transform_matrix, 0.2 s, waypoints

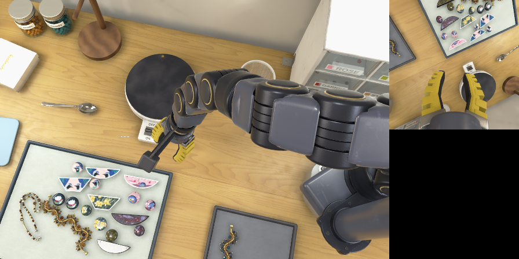R 250 282 175, 4 29 -96, 96 26 12, 37. Camera 59 346 865, 26 -16 -95, -53 -85 0
matrix: -0.282 0.959 0.041 0.250 0.922 0.259 0.288 0.282 0.266 0.119 -0.957 0.175; gripper: 0.037

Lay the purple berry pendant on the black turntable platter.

matrix: -0.122 0.990 0.076 0.239 0.944 0.092 0.317 0.302 0.307 0.111 -0.945 0.165; gripper: 0.035
